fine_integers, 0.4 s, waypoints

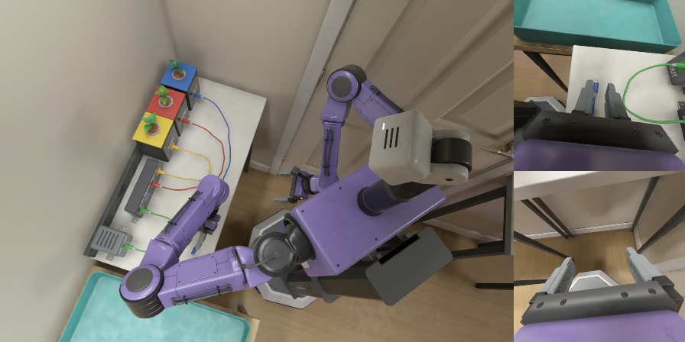R 263 27 818, 47 48 -74, 72 -70 0, 94. L 231 397 911, -40 60 -69, 83 56 0, 25. Base. Camera 70 362 1967, 24 -24 -94, -52 -85 8
26348,2705,81837,-24794,-10500,-9558,9400,23096,39742,91079,-11144,-21114,-4782,2460,0,0,0

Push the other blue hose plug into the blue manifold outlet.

26399,2714,81886,-24707,-10569,-9513,9400,22591,39819,90553,-10930,-21199,-4666,2370,46,0,10
